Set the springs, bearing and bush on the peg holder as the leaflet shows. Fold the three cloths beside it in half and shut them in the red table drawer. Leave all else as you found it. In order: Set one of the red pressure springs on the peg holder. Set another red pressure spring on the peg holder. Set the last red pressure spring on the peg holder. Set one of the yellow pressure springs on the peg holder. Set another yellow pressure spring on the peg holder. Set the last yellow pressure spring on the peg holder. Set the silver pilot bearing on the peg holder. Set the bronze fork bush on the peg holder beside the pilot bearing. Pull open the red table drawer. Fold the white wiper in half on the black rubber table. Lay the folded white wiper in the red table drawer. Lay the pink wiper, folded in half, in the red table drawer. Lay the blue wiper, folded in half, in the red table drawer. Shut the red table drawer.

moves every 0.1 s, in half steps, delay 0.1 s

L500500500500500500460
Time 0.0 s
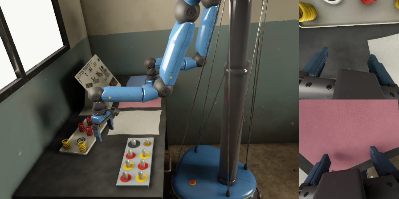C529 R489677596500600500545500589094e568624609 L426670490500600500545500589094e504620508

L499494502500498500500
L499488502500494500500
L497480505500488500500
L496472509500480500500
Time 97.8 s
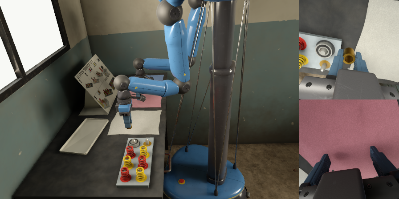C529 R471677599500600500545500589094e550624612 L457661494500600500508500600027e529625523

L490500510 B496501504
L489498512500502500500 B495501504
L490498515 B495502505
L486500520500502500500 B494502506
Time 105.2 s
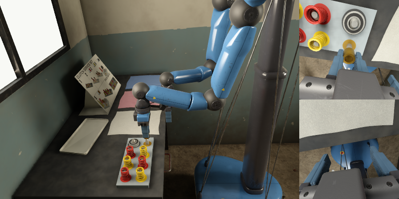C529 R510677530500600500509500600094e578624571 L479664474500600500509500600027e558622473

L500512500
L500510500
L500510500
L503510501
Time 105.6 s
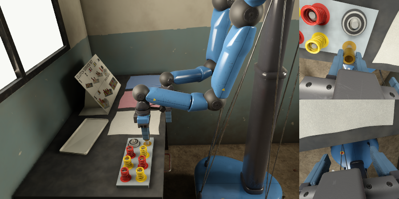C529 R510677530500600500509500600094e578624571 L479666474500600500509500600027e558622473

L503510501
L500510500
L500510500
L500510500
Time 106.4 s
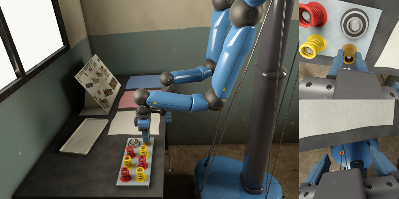C529 R510677530500600500509500600094e578624571 L479671474500600500509500600027e559622473

L502510499
L500508500
L501506502
L500498500
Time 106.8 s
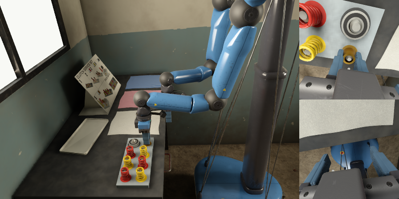C529 R510677530500600500509500600094e578624571 L479673474500600500509500600027e559622472

hold
L500500500
hold
hold
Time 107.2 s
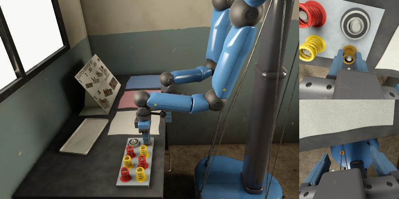C529 R510677530500600500509500600094e578624571 L479673474500600500509500600027e559622472

hold
L500500500500500500517
hold
hold
hold
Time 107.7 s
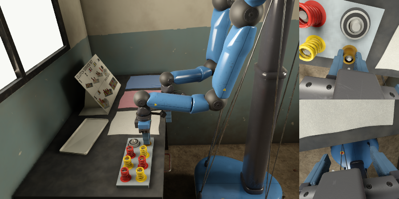C529 R510677530500600500509500600094e578624571 L479673474500600500509500600027e559622473

hold
hold
L501498502
hold
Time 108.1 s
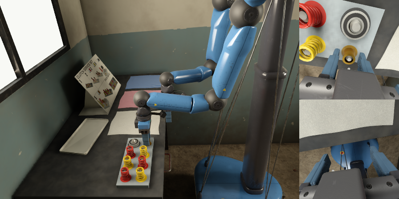C529 R510677530500600500509500600094e578624571 L479673474500600500509500600044e559622473

hold
L500500500
hold
L500494500
L500484500
L499470498
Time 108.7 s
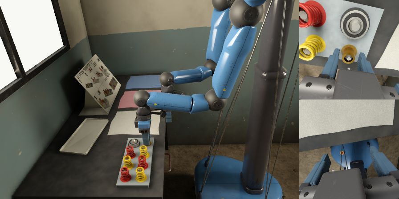C529 R510677530500600500509500600094e578624571 L479672474500600500509500600044e559622473

L499456498
L500454500
L500466500
L500480500
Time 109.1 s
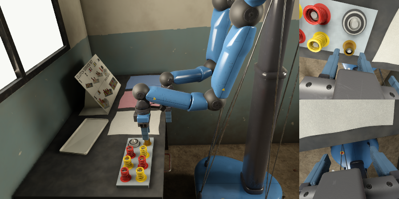C529 R510677530500600500509500600094e578624571 L479664474500600500509500600044e558622473

hold
hold
hold
B497501500
L500498500 B488503500
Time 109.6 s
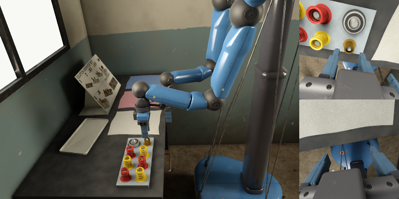C529 R510677530500600500509500600094e578624571 L479662474500600500509500600044e557622473

L502498499 B474507500
B460511501
B450513501
B445514501
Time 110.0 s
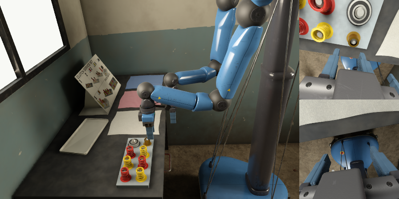C529 R518678527501600500509500600094e588624567 L488663471501600499509500600044e567622469

B445515501
B450514501
B458511501
B470508501
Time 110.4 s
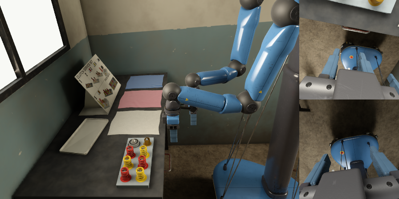C529 R544676517500600500508500600094e611624559 L514661461499600500508500600044e591622460

B484504500
hold
hold
hold
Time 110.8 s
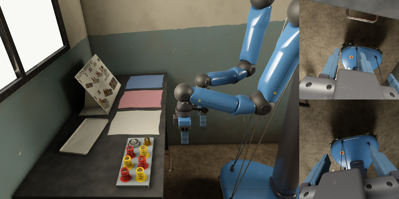C529 R553676514500600500508500600094e620624556 L522661458499600500508500600044e599622457

hold
hold
hold
B500500500 E494499
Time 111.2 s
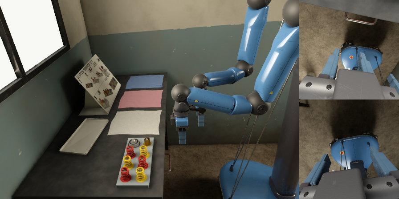C529 R551677515500600500508500600094e619624556 L521662459500600500508500600044e599622457

E474497
E444494
E411490
E384487
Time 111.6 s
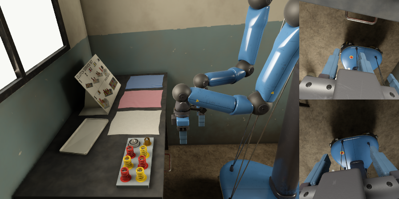C529 R551677515500600500508500600094e619624556 L521662459500600500508500600044e599622457

E366485
E360484
E368485
E388487
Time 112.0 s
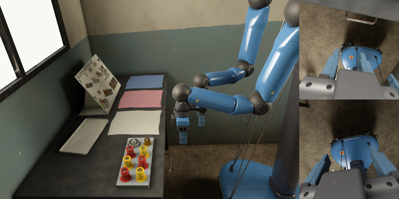C529 R551677515500600500508500600094e619624556 L521662458500600500508500600044e599622457

E419491
hold
hold
hold
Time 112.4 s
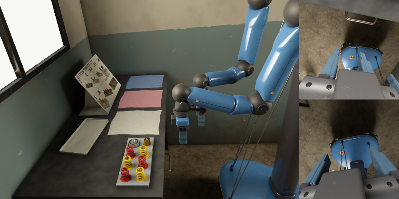C529 R551677515500600500508500600094e619624556 L521662459500600500508500600044e599622457

hold
hold
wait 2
L500502500498504502493
L500504500496508504500
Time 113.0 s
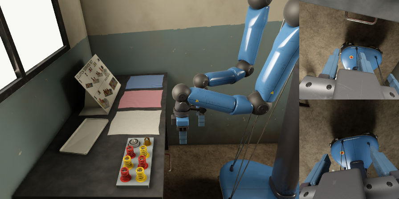C529 R551677515500600500508500600094e619624556 L521662459500600500508500600044e599622457

L500508502496514504500
L500512502495520506500
L498516502491524511494
L498518504491528511500
